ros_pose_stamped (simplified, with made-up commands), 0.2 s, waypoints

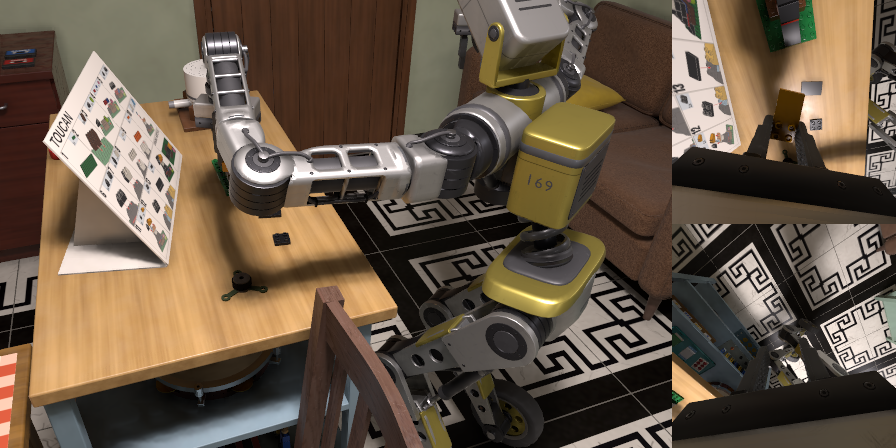R 270 -300 1025, 0 0 -100, -76 -65 0, 42. L 438 326 964, -1 0 -100, -85 -53 1, 31. Base. Camera -323 980 1509, 50 -65 -57, -78 -62 2
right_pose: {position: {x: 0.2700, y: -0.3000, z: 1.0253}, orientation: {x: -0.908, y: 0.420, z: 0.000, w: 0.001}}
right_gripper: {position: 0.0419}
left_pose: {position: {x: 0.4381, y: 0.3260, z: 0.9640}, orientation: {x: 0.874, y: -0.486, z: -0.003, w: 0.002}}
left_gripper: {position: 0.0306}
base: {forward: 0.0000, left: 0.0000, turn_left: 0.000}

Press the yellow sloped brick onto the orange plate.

right_pose: {position: {x: 0.2698, y: -0.3000, z: 1.0256}, orientation: {x: -0.908, y: 0.420, z: 0.001, w: 0.001}}
left_pose: {position: {x: 0.4847, y: 0.2836, z: 0.9715}, orientation: {x: 0.912, y: -0.410, z: 0.001, w: 0.000}}
left_gripper: {position: 0.0189}
